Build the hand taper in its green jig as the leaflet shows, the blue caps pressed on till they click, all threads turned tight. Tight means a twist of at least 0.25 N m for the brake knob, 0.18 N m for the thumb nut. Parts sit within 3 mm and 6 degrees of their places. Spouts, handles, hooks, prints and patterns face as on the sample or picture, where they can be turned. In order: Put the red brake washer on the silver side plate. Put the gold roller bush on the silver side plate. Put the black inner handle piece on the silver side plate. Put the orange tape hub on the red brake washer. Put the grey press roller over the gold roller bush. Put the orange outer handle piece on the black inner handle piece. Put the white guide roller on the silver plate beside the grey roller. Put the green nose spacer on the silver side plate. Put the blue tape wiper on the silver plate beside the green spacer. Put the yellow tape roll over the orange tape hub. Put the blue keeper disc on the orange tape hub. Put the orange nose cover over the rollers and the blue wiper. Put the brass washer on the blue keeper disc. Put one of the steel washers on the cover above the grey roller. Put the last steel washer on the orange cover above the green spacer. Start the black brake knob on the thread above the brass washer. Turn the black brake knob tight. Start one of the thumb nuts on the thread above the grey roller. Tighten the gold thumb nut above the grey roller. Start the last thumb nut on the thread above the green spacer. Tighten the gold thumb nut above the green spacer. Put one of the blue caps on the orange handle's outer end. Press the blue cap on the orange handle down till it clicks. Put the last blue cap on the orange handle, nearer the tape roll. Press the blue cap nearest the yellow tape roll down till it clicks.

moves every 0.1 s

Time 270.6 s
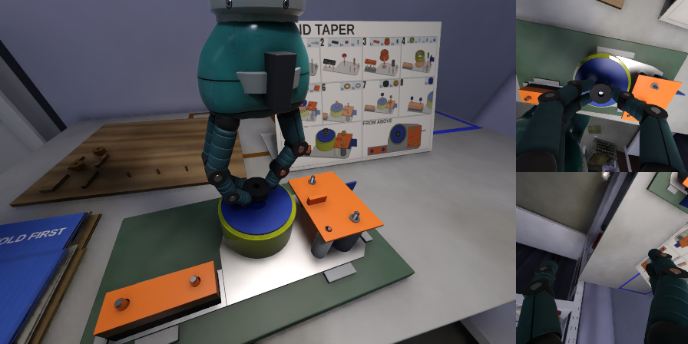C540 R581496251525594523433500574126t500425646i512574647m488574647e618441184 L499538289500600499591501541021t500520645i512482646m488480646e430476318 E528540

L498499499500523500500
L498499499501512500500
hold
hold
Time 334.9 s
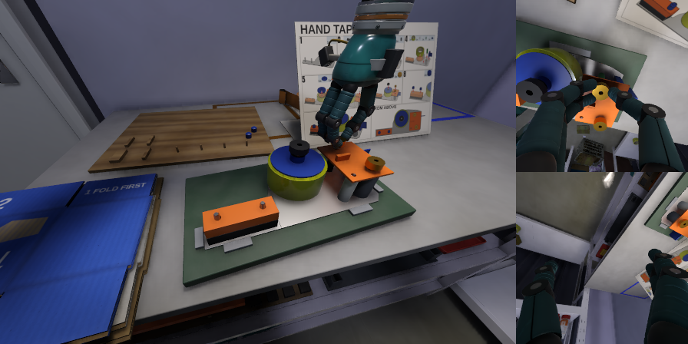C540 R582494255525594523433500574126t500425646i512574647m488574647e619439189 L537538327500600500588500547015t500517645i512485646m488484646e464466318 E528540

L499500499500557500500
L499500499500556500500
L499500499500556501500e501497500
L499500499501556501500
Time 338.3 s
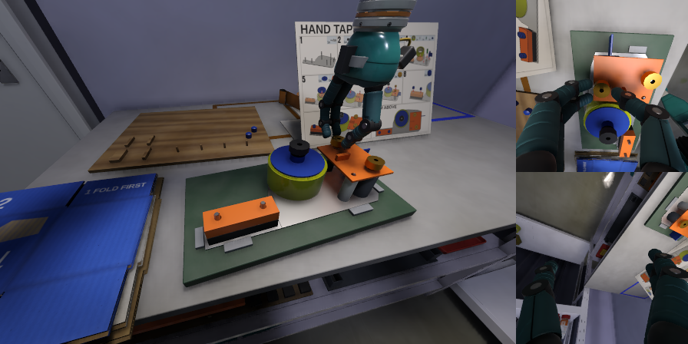C540 R582494255525594523433500574126t500425646i512574647m488574647e619439189 L537537326499600501528501404026t500522645i512479646m488479646e464465318 E528540

L500501500500443500500
L500501500500443500500
L500500500500443499500
L500500500500444499500
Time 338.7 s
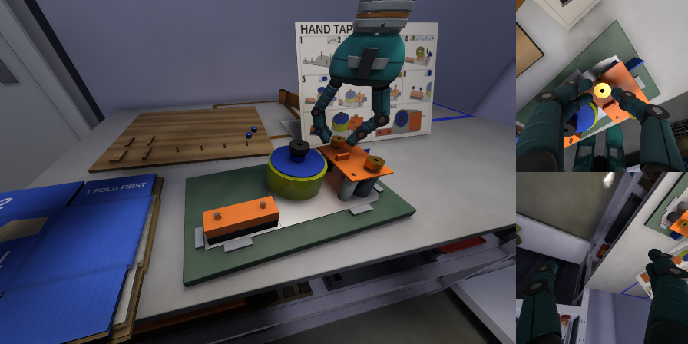C540 R582494255525594523433500574126t500425646i512574647m488574647e619439189 L537538326499600500595501468026t500522645i512479646m488479646e464465318 E528540

L500500500500443500500
L500500500500443500500
L500500500500443500500
L499500501500443500500t500501500
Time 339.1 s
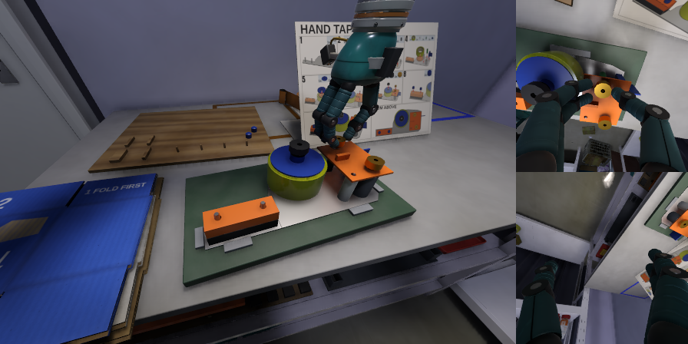C540 R582494255525594523433500574126t500425646i512574647m488574647e619439189 L537538326500600500587500550026t500522645i512479646m488479646e463465318 E528540

L499500501500443500500
L500500500500443499500
L500500500500443499500
L500500500500443500500
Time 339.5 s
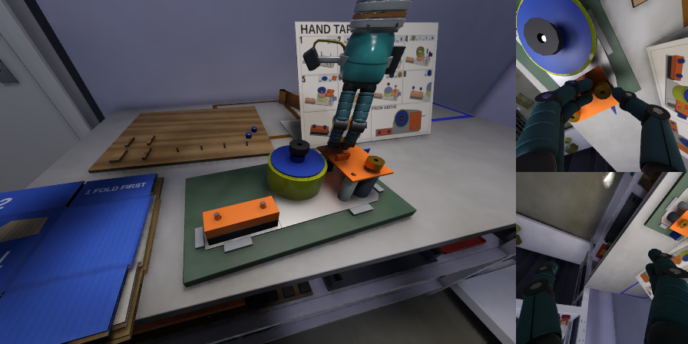C540 R582494255525594523433500574126t500425646i512574647m488574647e619439189 L536538326501600501520499598027t500523645i512479646m488479646e463464318 E528540

L500500500500443500500
L500501500500443499500
L499501500500444499500
L499502500499444500500
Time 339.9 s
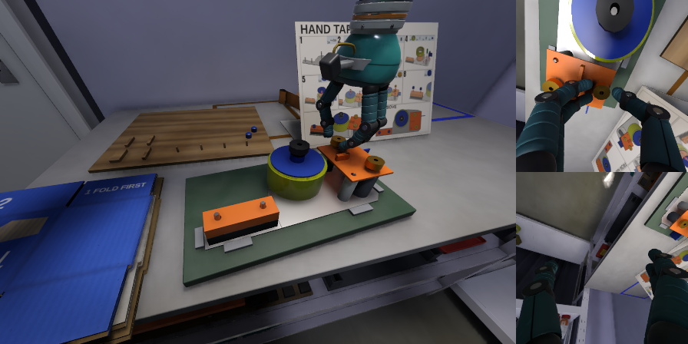C540 R582494255525594523433500574126t500425646i512574647m488574647e619439189 L536538326501600502440499580027t500523645i512479646m488479646e463464319 E528540

L499502500499446500500
L499502499500455500500
L500501500500467500500
L500500500500482500500
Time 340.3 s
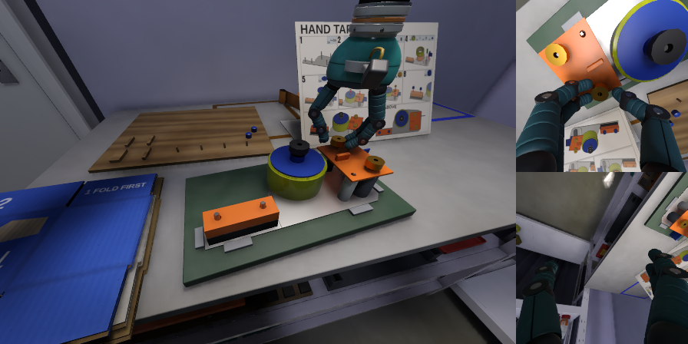C540 R582494255525594523433500574126t500425646i512574647m488574647e619439189 L536539326500600502403500526027t500523645i512479646m488479646e463464318 E528540

hold
hold
hold
Lt500496500i500505500m500504500
hold
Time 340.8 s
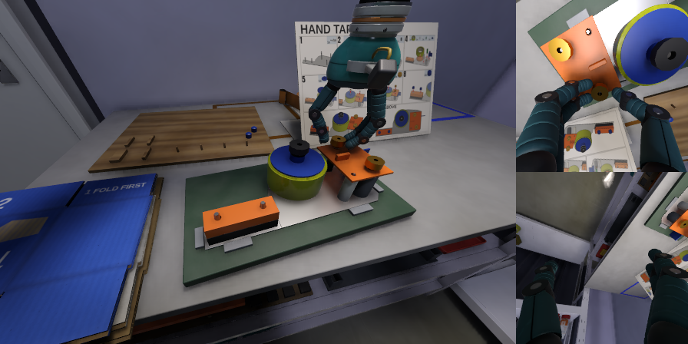C540 R582494255525594523433500574126t500425646i512574647m488574647e619439189 L536539326500600502402500520027t500523645i512479646m488479646e463464318 E528540

Lt500496500m500500501
Lt500496500i500505500m500498500
Lt500496500i500505500
Lt500496500i500499500
Lt500498499i500503498m500503499
Lt500491496i500509496m500509497
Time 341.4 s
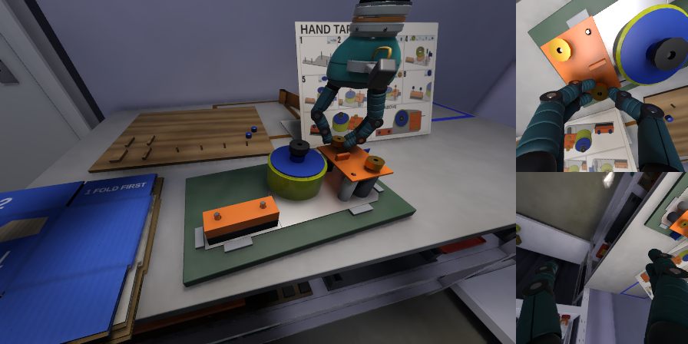C540 R582494255525594523433500574126t500425646i512574647m488574647e619439189 L536539326500600502402500521018t500516645i512483646m488480646e463464318 E528540

Lt500485493i500515495m500514496
Lt500489495i500512496m500510497
L500500500500506500500m500509498
L500500501500516500500i500510497
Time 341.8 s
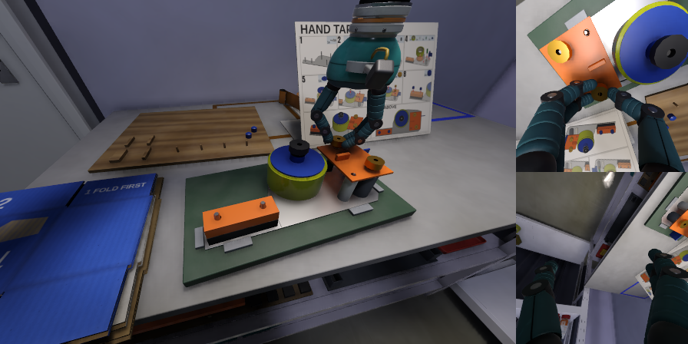C540 R582494255525594523433500574126t500425646i512574647m488574647e619439189 L536539326500600502403500524015t500516644i512485646m488481646e463464318 E528540

L500500501500530500500
L500500501500543500500
L500500501500551500500
L500500501500555500500e501498499
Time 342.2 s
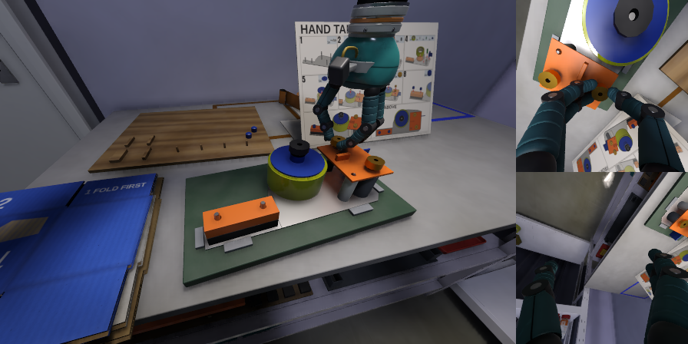C540 R582494255525594523433500574126t500425646i512574647m488574647e619439189 L536539326501600502432500574015t500516645i512485646m488482646e462465319 E528540

L501500501500557500500
L501500501501557501500
L501500500501557500500t500488495i500510496m500509497
L501500500500557500500m500508497
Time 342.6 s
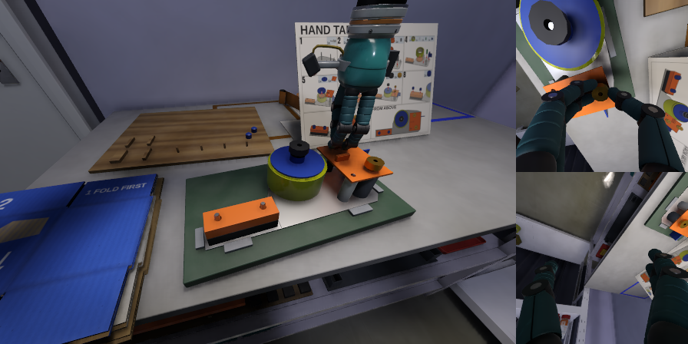C540 R585491250525594523433500574126t500425646i512574647m488574647e622437183 L540536321501600501521499598015t500516645i512486646m488482646e466462312 E528540

L501500500500557501500
L501500499500557501500i500509497
L501500499500557500500t500487495
L501500499500557500500t500485494i500511496m500509497
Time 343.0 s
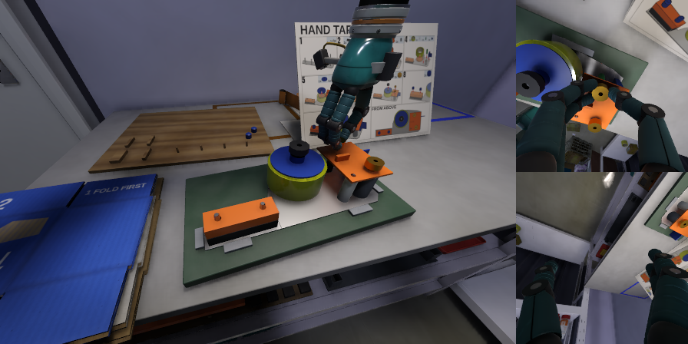C540 R585491249525594523433500574126t500425646i512574647m488574647e622437183 L540536321500600500587500549015t500516645i512486646m488482646e467463312 E528540

L501500499500557500500t500483493i500512495m500511496
L500500498500557500500t500483492i500513495m500512496
L500500498500558500500
L499500498500558500500
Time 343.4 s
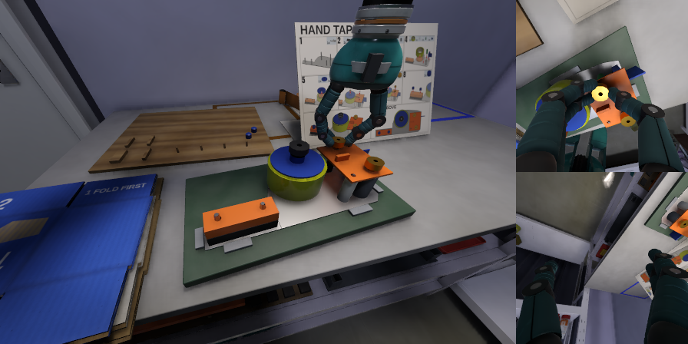C540 R585491249525594523433500574126t500425646i512574647m488574647e622437183 L540536321499600500594501466014t500516645i512486646m488482646e468464312 E528540

L499500498500557500500
L499500498501557500500
L498500498501557500500
L498500499500557501500
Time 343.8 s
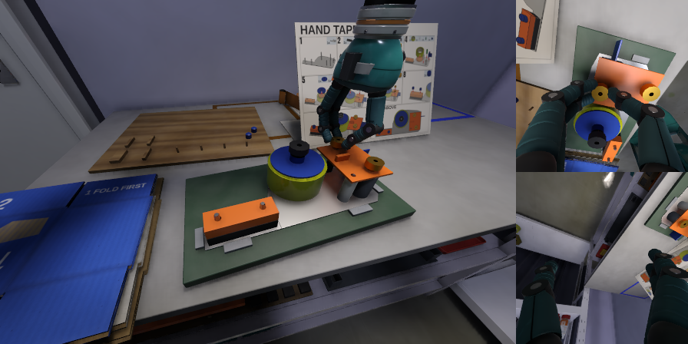C540 R585491249525594523433500574126t500425646i512574647m488574647e622437182 L540536320499600501547502412014t500516644i512486646m488482646e468464312 E528540

L498500499500557501500
L498500499500557500500
L497500500500557500500
L497500500500557501500
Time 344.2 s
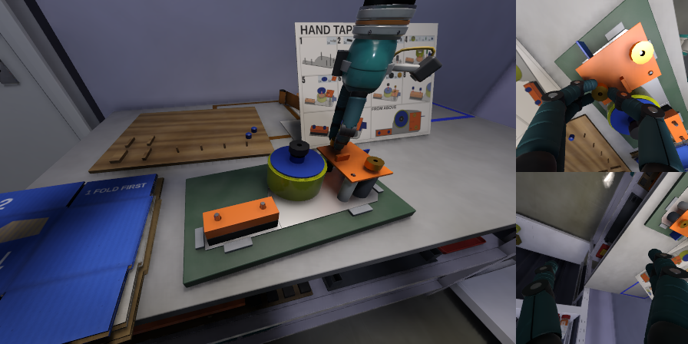C540 R585491249525594523433500574126t500425646i512574647m488574647e622437183 L540536320499600502464502407014t500516644i512486646m488482646e467464312 E528540

L498500501500557501500
L498500501500556500500
L498500501500549500500
L499500501500539501500t500489495i500509496m500508497
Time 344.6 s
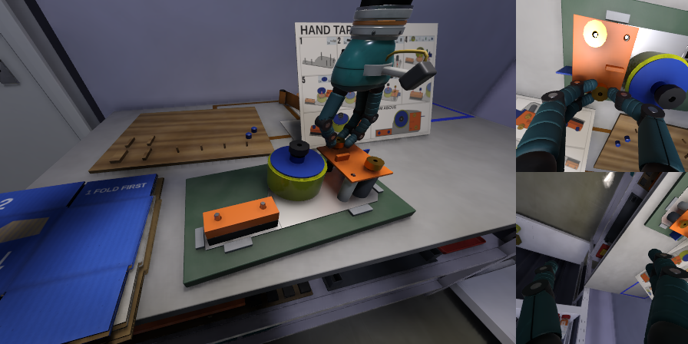C540 R585491249525594523433500574126t500425646i512574647m488574647e622437183 L539537320500600502405501467014t500516644i512486646m488482646e466464312 E528540

L499500501500526501500t500487495i500511496m500509497
Lt500485494i500512495m500511496
Lt500489496i500509497m500508497
L500500501500500500500t500487495i500511496m500510497
Lt500485494i500512495m500511496
Lt500483492i500514494m500513495
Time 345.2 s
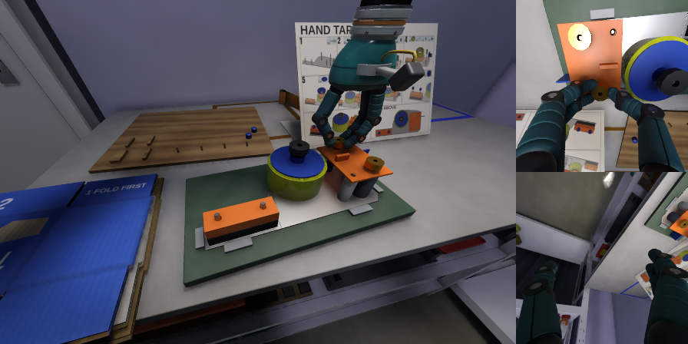C540 R585491249525594523433500574126t500425646i512574647m488574647e622437183 L539536320500600502401500483015t500516645i512485646m488482646e466464312 E528540

Lt500492497i500507498m500507498
Lt500501500i500500501m500500501
L500500500500499500500t500502500i500498500m500498500
Lt500503500i500497500m500497500
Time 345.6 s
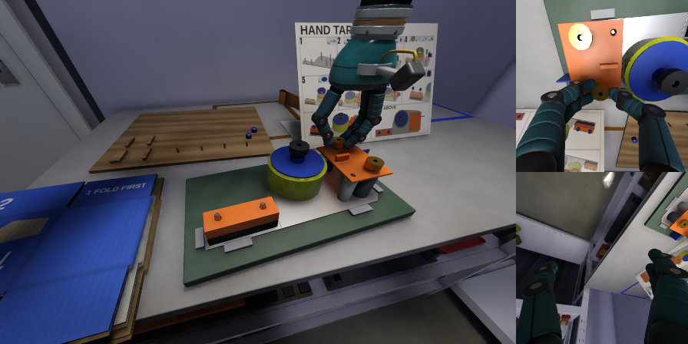C540 R585491249525594523433500574126t500425646i512574647m488574647e622437183 L539536320500600502402500482018t500518645i512484647m488481647e466464312 E528540

L499500500500493500500t500503500i500497500m500497500e500496501
L500499500500484500500t500502500i500497500m500498500
L500499500500471500500
L501498500500458500500m500501500
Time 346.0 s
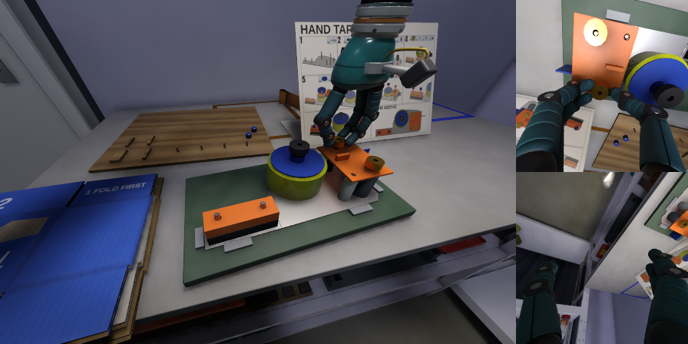C540 R582494255525594523433500574126t500425646i512574647m488574647e619439189 L536539326499600502412501452023t500520645i512481647m488478646e463466318 E528540

L501498500500449500500
L501498500500445499500
L501499500500444499500i500498500
L501500500500443500500t500501500
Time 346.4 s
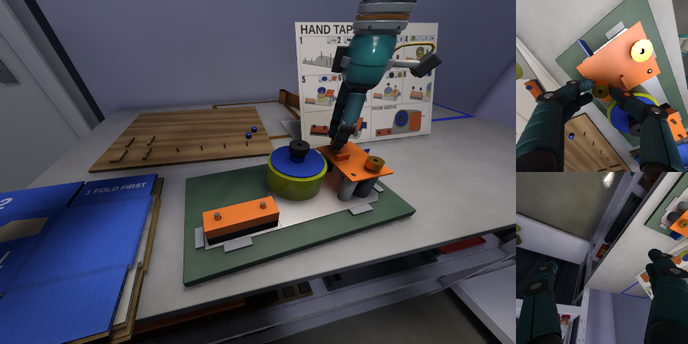C540 R582494255525594523433500574126t500425646i512574647m488574647e619439189 L536538326499600502475501403023t500520645i512480647m488479646e464465318 E528540

L501500500500443500500t500502500
L500500501500443500500m500499500
L500500501500443499500
L501500500500443499500
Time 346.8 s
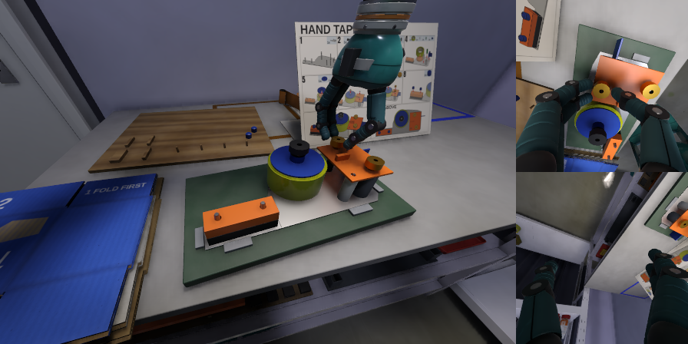C540 R582494255525594523433500574126t500425646i512574647m488574647e619439189 L537538326499600501557501418026t500522645i512479647m488479646e464466318 E528540

L500500500500443500500
L500500501500443500500
L500500501500443500500t500501501
L500500501500443499500
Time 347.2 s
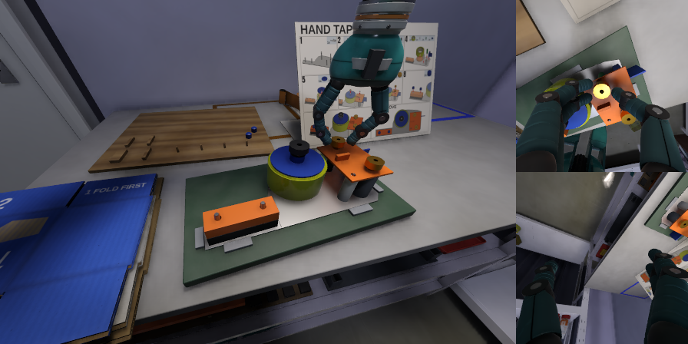C540 R582494255525594523433500574126t500425646i512574647m488574647e619439189 L537538326499600500599501488027t500523645i512479647m488478646e464466318 E528540

L500500501500443499500
L499501500500443500500
L499501500499443500500
L500500500500443500500
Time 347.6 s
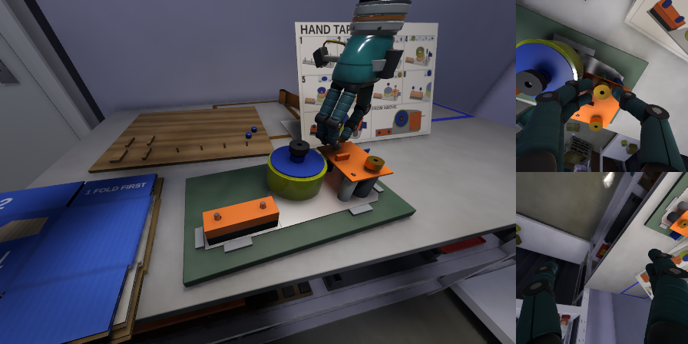C540 R582494255525594523433500574126t500425646i512574647m488574647e619439189 L537538327501600500574500567027t500523646i512479647m488478646e463466318 E528540

L500499500500443500500
L500500500500443500500
L499500500500443499500e499495500
L499500500500443499500
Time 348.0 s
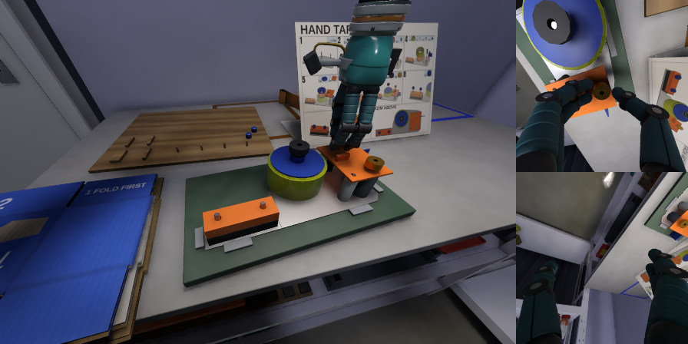C540 R582494255525594523433500574126t500425646i512574647m488574647e619439189 L537538327501600501499499600027t500523646i512479647m488478646e463465318 E528540

L499500500500443500500
L499502499499443500500
L500501500500443500500
L500501500500444500500
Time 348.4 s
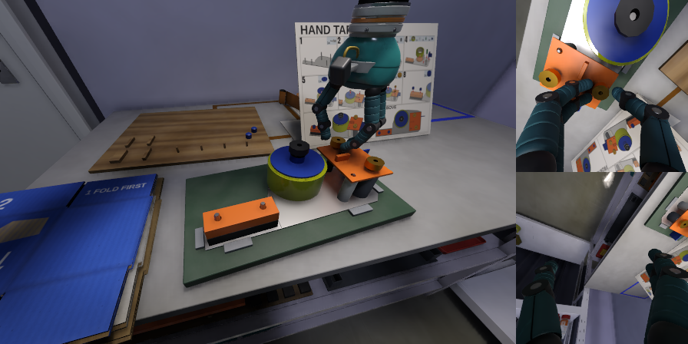C540 R585491249525594523433500574126t500425646i512574647m488574647e622437183 L539536321501600502432499573027t500523646i512479647m488478646e466461312 E528540

L500501499500450499500
L500501499500461499500
L500500500500475500500
L501500500500489500500
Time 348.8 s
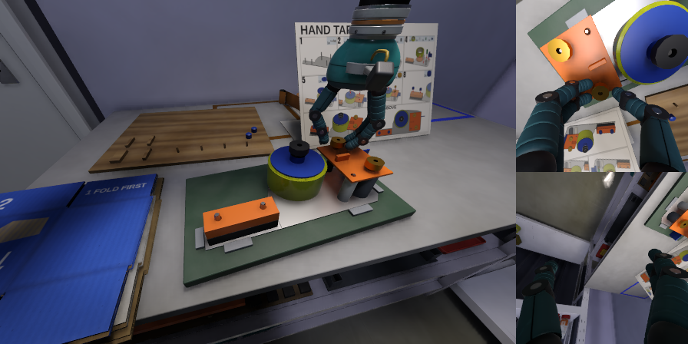C540 R585491249525594523433500574126t500425646i512574647m488574647e622437183 L539536320500600502402500521027t500523646i512479647m488478646e466461312 E528540

hold
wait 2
Lt500494500i500505500m500504500
hold
Lt500494500i500505500m500504500
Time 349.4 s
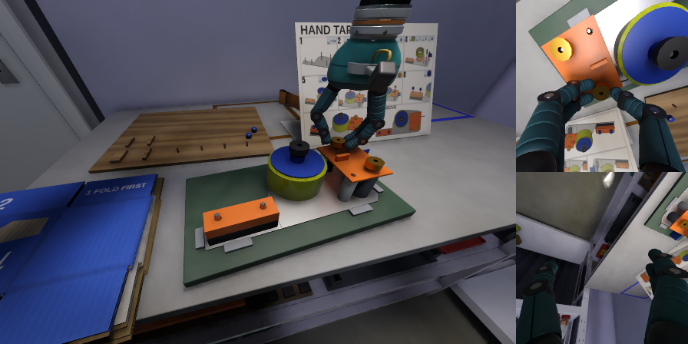C540 R585491249525594523433500574126t500425646i512574647m488574647e622437183 L540536320501600502402500521021t500519646i512482647m488481646e467461312 E528540

Lt500499499i500505500m500505500
Li500501500
Lt500497499i500502499m500500499
Lt500489497i500506497m500504498
Lt500483494i500512496m500509497
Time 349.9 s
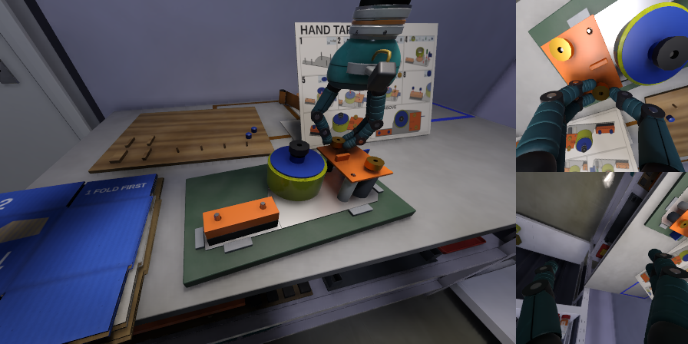C540 R585491249525594523433500574126t500425646i512574647m488574647e622437183 L539536320501600502402500521016t500517646i512484646m488483646e466461312 E528540

Lt500479491i500515494m500514495
Li500515494
L500500500500506500500
L500500500500516500500
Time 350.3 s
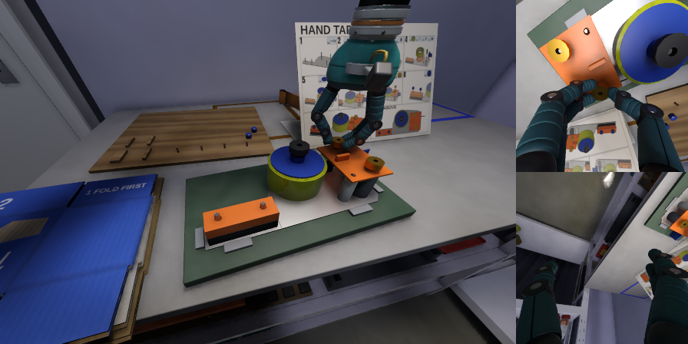C540 R585491249525594523433500574126t500425646i512574647m488574647e622437183 L539536320501600502404500527014t500516645i512485646m488484646e466461312 E528540

L500500500500529500500
L501500500500543501500
L501500499500552501500
L500500499500555500500
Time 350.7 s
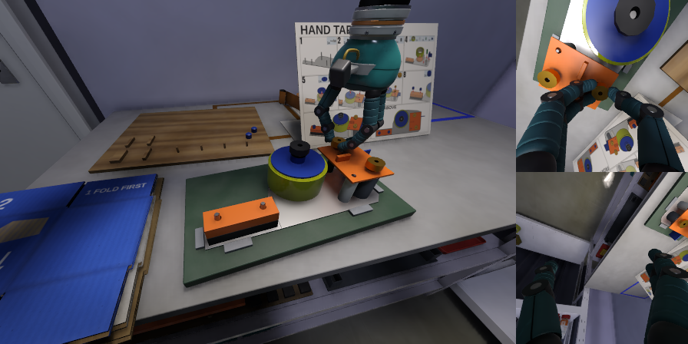C540 R585491249525594523433500574126t500425646i512574647m488574647e622437183 L540536320501600502441499580014t500516645i512485646m488484646e466462312 E528540

L499500499500556500500
L499500499500557501500
L499500499500557501500
L499500498500557501500
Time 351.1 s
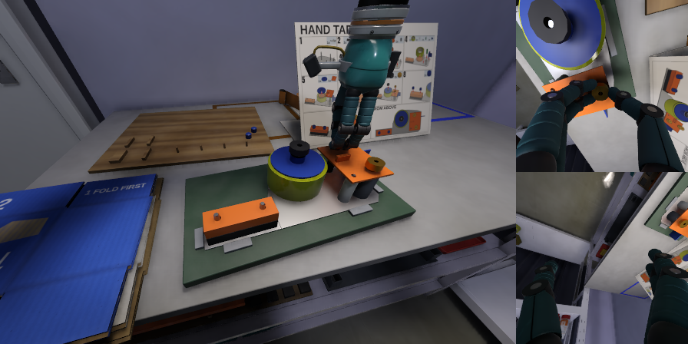C540 R585491249525594523433500574126t500425646i512574647m488574647e622437182 L540537321501600501521499598014t500516645i512485646m488484646e466463312 E528540

L498500498500557501500
L498500498500557501500
L498500498500557501500
L497500498500557501500
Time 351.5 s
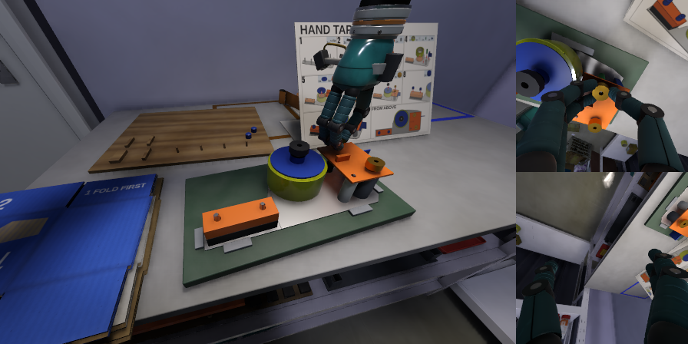C540 R585491249525594523433500574126t500425646i512574647m488574647e622437182 L540537320500600500587499549014t500517646i512486646m488485646e467463312 E528540

L497500499500557501500
L496500499500557501500
L496500499500557501500
L496500499500557501500
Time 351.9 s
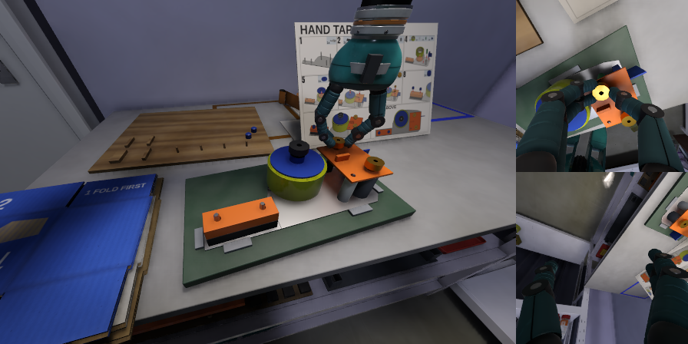C540 R585491249525594523433500574126t500425646i512574647m488574647e622437182 L540537320500600500594500467014t500517646i512486646m488486646e467464312 E528540

L496500499500557501500
L496500500500557501500
L497500500500557501500e500496501
L497500500500557501500
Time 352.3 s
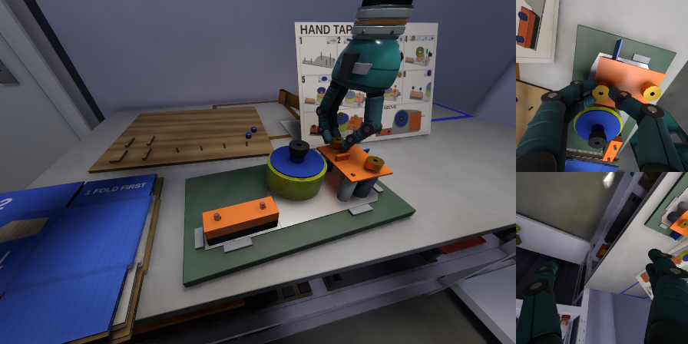C540 R582494255525594523433500574126t500425646i512574647m488574647e619440189 L537539326499600501538501407014t500517645i512486646m488485646e464466318 E528540

L497500500500557501500
L497500501501557501500
L497500501501556501500
L497500501500556501500
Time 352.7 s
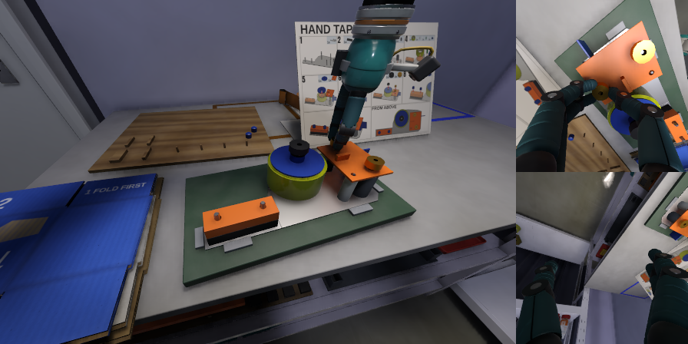C540 R582494255525594523433500574126t500425646i512574647m488574647e619439189 L537539326499600502456502410014t500516645i512485646m488485646e464466318 E528540

L498500502500557501500
L498500502500556500500
L499500501500549500500
L499500501500539500500
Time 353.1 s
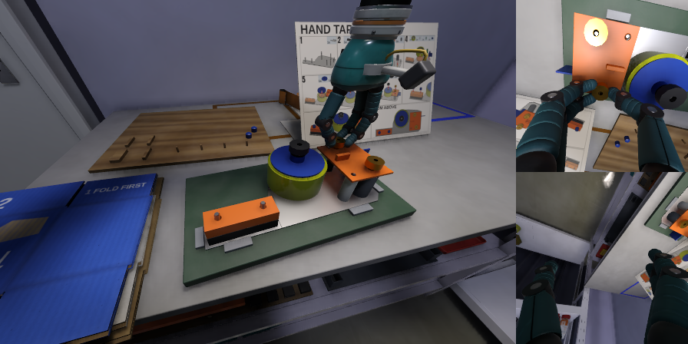C540 R582494255525594523433500574126t500425646i512574647m488574647e619439189 L536539326500600502406501466014t500516645i512485646m488485646e463466318 E528540

L499500501500526500500
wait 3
Lt500490496i500507498m500507498
Lt500501500i500501500m500501500
Lt500502500i500499500m500499500
